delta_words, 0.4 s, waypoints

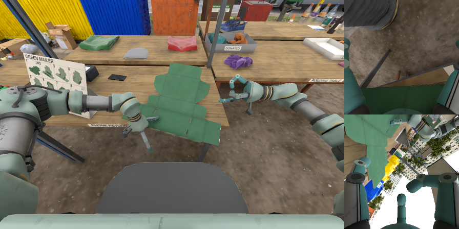R 242 373 458, -96 12 25, -16 -97 -16, 63, tips 0 -81 147, 16 10 108, -17 9 108. L -152 597 351, 12 99 -4, -99 12 7, 142, tips 0 109 127, 93 -53 131, -105 -61 117. Base. Head 0 50. Camera 1379, 0 77 64, 100 0 0

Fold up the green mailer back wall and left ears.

R left 56 down 41 near 129 tipnear 7 ccw 11 tipright 25 open 1t500499500i500500500m500500500 L down 2 near 1 tipnear 1 tipleft 1t500501499i502499498m501500497 B500500500
